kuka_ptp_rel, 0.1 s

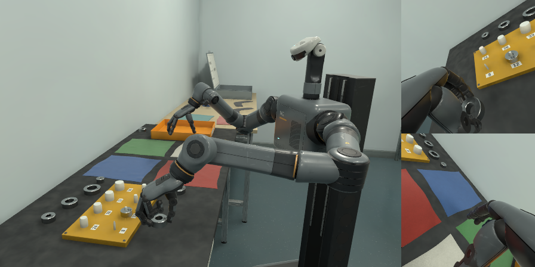R joints 8 58 10 132 53 -93 31, 503 -348 126, 0 0 -100, 100 0 0, 96, tips 17 -13 122, 29 106 124, 6 107 125, -18 107 121. L joints 53 73 -48 95 67 -60 33, 683 341 91, 1 0 -100, -100 5 -1, 35, tips 17 -16 123, 25 -68 125, 6 -67 124, -14 -43 56. Torso joints 567. Base. Camera 731 1030 523, -22 -94 -28, -98 22 2

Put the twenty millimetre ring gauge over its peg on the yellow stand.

L: PTP_REL {A1 0.98, A2 -1.76, A3 -0.38, A4 0.38, A5 -0.93, A6 -0.98, A7 0.70}
L: GRIP(20.0)
